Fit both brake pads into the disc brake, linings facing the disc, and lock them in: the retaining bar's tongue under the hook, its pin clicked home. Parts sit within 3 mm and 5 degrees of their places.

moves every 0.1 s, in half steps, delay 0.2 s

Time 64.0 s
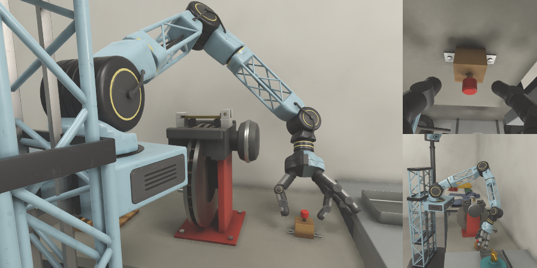C508 R573585435486587453596500471073t500446676i530625657m500542678r470624657e499446480

Rt500505500m500495500
Rt500505500m500495500
Rt500505500m500495500
Rt500505500m500495500
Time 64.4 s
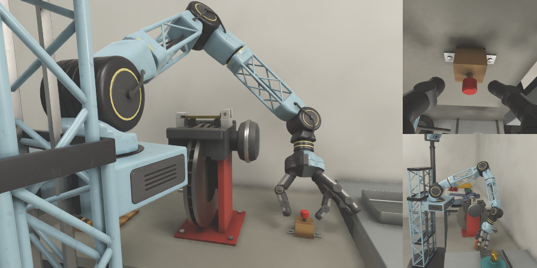C508 R573585435486587453596500471062t500451676i530625657m500537678r470624657e499446480

Rt500505500m500495500
Rt500505500m500495500
Rt500505500m500495500
Rt500505500m500495500
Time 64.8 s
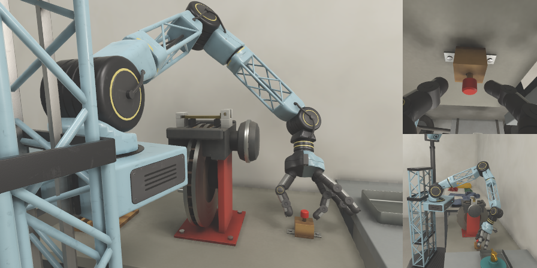C508 R573585435486587453596500471053t500456676i530625657m500532678r470624657e499446480

Rt500505500m500495500
Rt500505500m500495500
Rt500505500m500495500
Rt500505500m500495500
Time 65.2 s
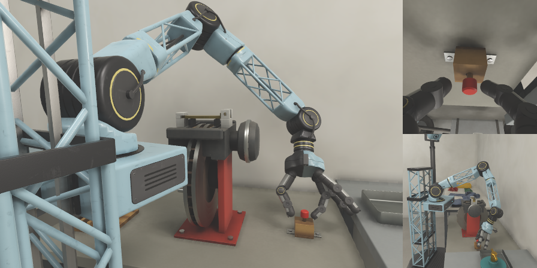C508 R573585435486587453596500471041t500461676i530625657m500525678r470624657e499446480

Rt500505500m500495500
Rt500505500m500495500
Rt500505500m500495500
Rt500505500m500495500
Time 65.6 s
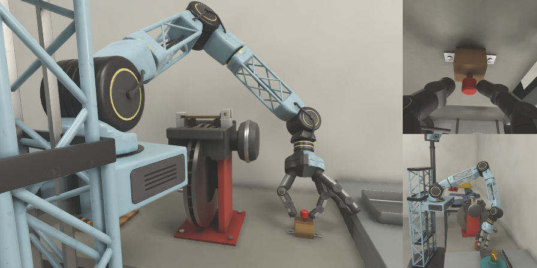C508 R573585435486587453596500471030t500467676i530625657m500520678r470624657e499446480

Rt500505500m500499500
R500500500t500505500
Rt500505500m500500499
Rt500505500
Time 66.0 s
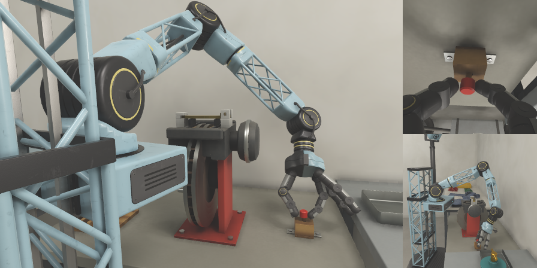C508 R573585435486587453596500471021t500472676i530625657m500517679r470624657e499446480

Rt500508497i500497502m500485494r500498502
Rt500514494i500493506m500473488r500496504
Rt500519491i500493506m500465482r500493506
Rt500520492i500492506r500492506
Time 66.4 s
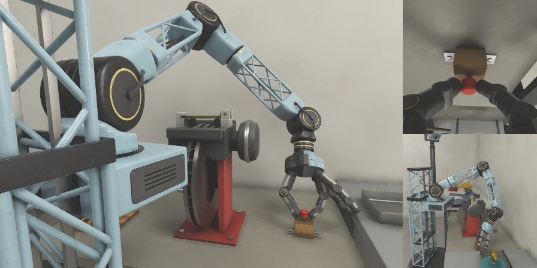C508 R573585435486587453596500471018t500476676i530624658m500518678r470624657e499446480

Rt500521491i500492506m500466482r500492506
R500494500i500492506r500492506
R500478500t500521491i500492505m500464481r500492505
R500460500t500522491i500492505r500492505
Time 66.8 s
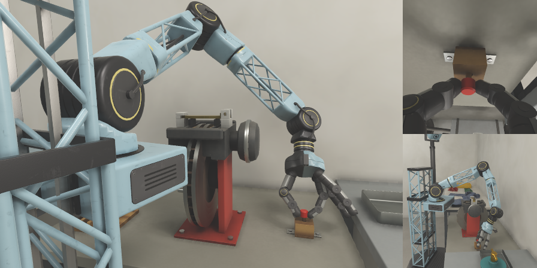C508 R573585435486587453596500471015t500477675i530615665m500515678r470616664e499446480

R500446500i500492505m500463480r500492505
R500442500t500525489i500492505m500460477r500492505e480468491
R499448502t500526488i500492504m500458475r500492505
R500462500i500495502r500491504
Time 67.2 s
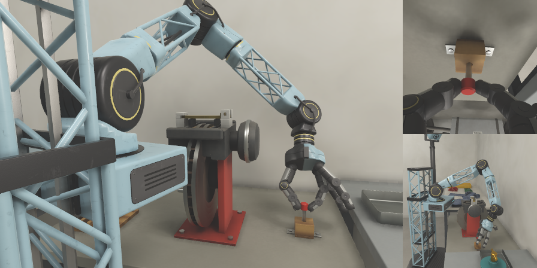C508 R573579435486587453596500471015t500477675i530606670m500515678r470608669e497441478

R500480500i500497501r500493503
Ri500496501r500495502
hold
hold
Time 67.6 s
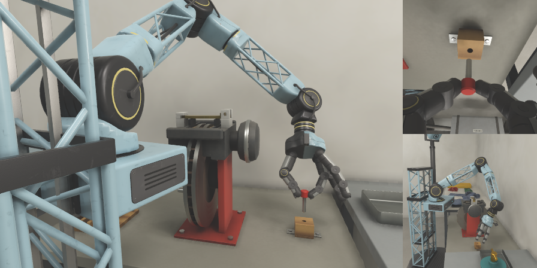C508 R573570435486587453596500471014t500477675i530598675m500515678r470598675e494436476

B499500500
B493500499
B484500498
B473500496
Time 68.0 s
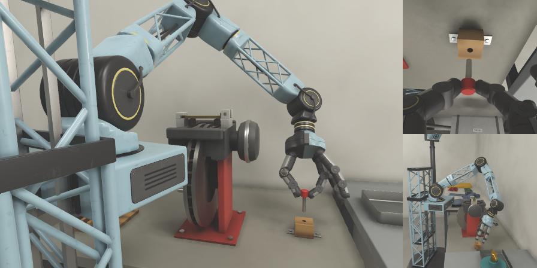C508 R573570435486587453596500471014t500477675i530594676m500515678r470595676e494436477

B463500495
B453500494
B445500493
B439501491
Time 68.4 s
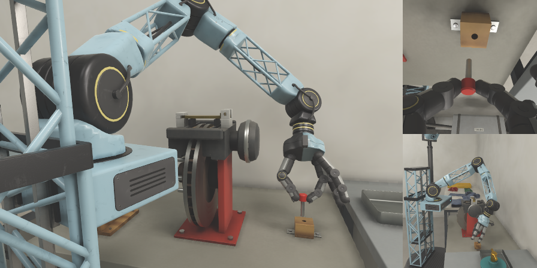C508 R569570428485587453596500471014t500477675i530594676m500515678r470595676e489437468

B434501490
R501500498 B430501492
B428500493
B428500492
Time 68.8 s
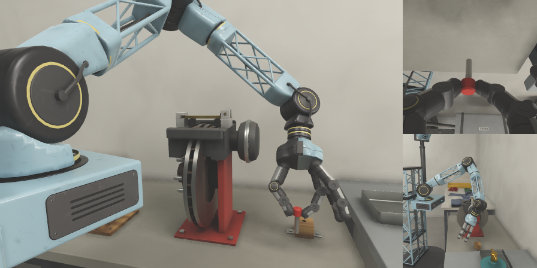C508 R556570403484587453595500468014t500477675i530594676m500515678r470595676e478437447

B430501490
B434501490
B439501493
B445500495
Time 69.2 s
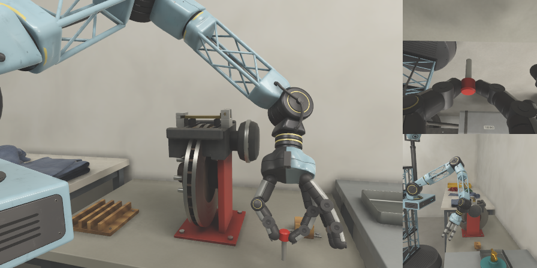C508 R539570376483587454594500466014t500477675i530594676m500515678r470595676e463437422

B453500495
B462500495
B472500495
B482500497
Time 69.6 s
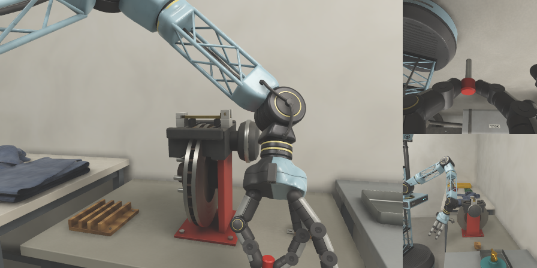C508 R526570355482587454593500464014t500477675i530594676m500515678r470595676e451437402

hold
hold
hold
hold
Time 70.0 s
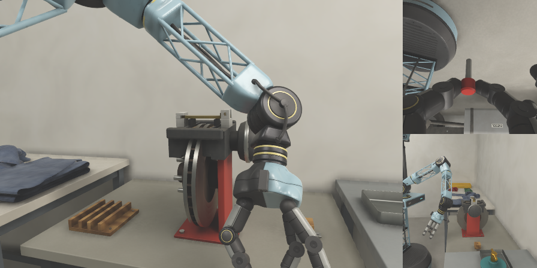C508 R522570347482587454593500463014t500477675i530594676m500515678r470595676e446436395

R500496500
R499480504502500492500
R497456510505498485500
R491432522507494473500
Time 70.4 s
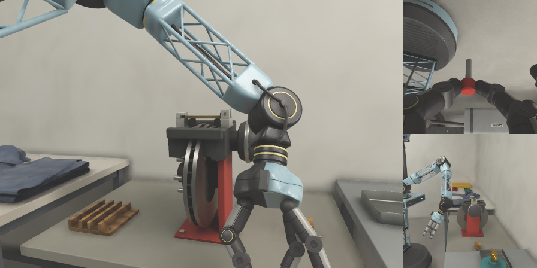C508 R522570348482587454593500463014t500477675i530594676m500515678r470595676e446436396

R490424537510492463500
R486422550516488457500
R487426555520486456500
R487432555527486456500
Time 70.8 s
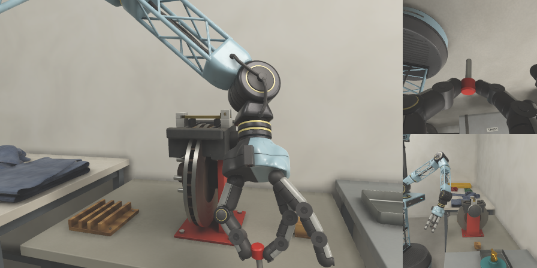C508 R521558352499591458593485466014t500477675i530594676m500515678r470595676e432424393

R487440555531488457500
R488448549535490463500e432424423
R490458545535492471500
R492466537533494477500
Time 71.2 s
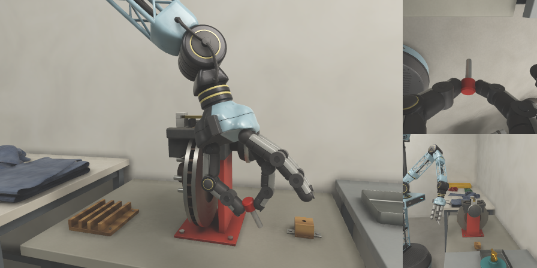C508 R519546363527593474589465469014t500477675i530594676m500515678r470595676e410406382

R493474529528496484500
R495482522523496488500
R498486520520496492500
R498486520519498494500
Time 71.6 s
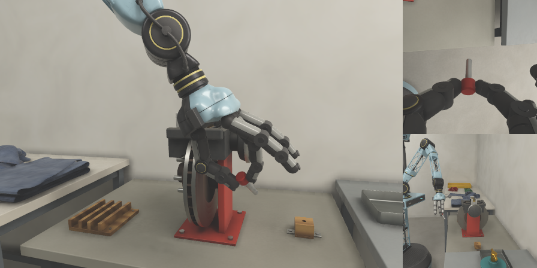C508 R517537372547588499582456463014t500477675i530594676m500515678r470595676e405392364

R496484518519498494500
R496486518519496494500
R496490513516498497500
R496490511513498498500
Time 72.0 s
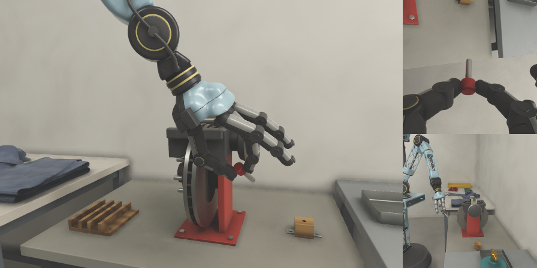C508 R517534377552585512580456459014t500477675i530594676m500515678r470595676e411385349

R498488514513498498500
R498490512511498497500
R498490512511498497500
R496490513513496498500
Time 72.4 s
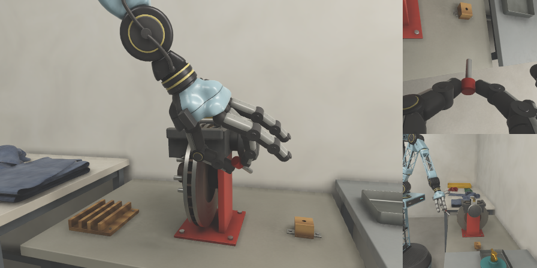C508 R516531380554582520579458456014t500477675i530594676m500515678r470595676e418381337

R498490512514498496500e520494464
R498488512514498496500
R496490518513496498500
R496488518515496499500
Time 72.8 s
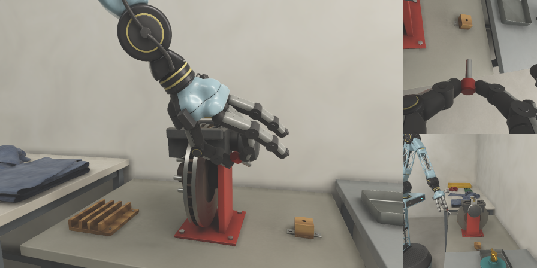C508 R516529382556578527579460453014t500477675i530594676m500515678r470595676e422380329

R498486520520496498500
R495484523521496499500e514498475
R496484526521494499500e512500483
R496484526521494499500e511500487
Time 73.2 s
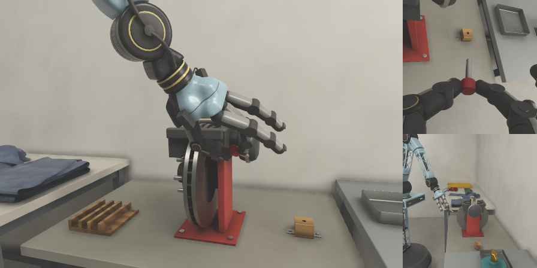C508 R516527386557574537579463451014t500477675i530594676m500515678r470595676e425379323

R496482530525494500500e514502488
R493476540531490502500e521504488
R493474548533488502500e528506486
R494470559535482507500e538508487
